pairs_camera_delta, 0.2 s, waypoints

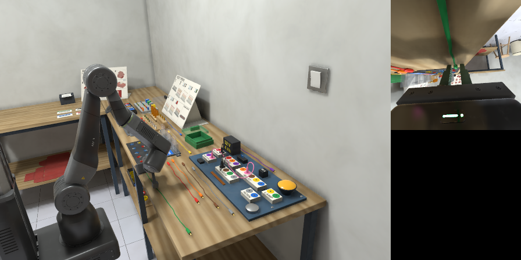R -237 188 1337, -34 28 90, -89 22 -40, 20. Base. Camera 1483, -6 -92 -38

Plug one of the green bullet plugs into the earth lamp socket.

position x=-1 y=+1 z=+1 rotation rx=-0.1 ry=+0.1 rz=-0.1 grip=-20 | base forward=+0 left=+0 turn_left=+0.0
